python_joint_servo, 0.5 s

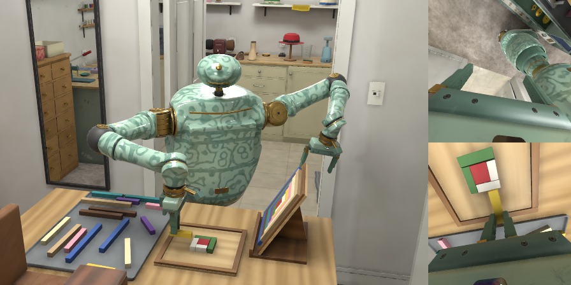R joints 109 52 -103 101 126 -100 18, 507 -279 75, -2 0 -100, 87 -49 -2, 16. L joints 30 112 -27 138 142 -91 47, 259 361 111, -22 -14 -96, -21 -96 19, 110. Torso joints 275. Base. Camera 1736 -571 806, -89 30 -33, 31 95 2
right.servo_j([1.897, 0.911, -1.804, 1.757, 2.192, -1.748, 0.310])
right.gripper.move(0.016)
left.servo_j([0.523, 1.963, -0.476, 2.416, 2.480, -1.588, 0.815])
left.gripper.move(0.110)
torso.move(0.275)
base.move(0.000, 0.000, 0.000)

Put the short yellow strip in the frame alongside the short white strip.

right.servo_j([1.827, 0.686, -1.780, 1.503, 2.160, -1.706, 0.276])
right.gripper.move(0.009)
left.servo_j([0.525, 1.963, -0.478, 2.416, 2.481, -1.587, 0.813])
